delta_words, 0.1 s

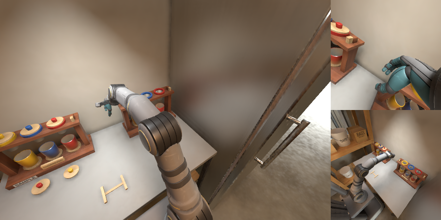R -310 439 537, -26 97 -5, -52 -10 85, 36, tips 13 15 104, 20 63 106, 5 63 105. Base. Camera 710, 0 62 78, 100 0 0

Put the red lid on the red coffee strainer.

R left 49 down 24 near 45 tipnear 5 tipleft 4t500500500i500500500m500500500 B500500500
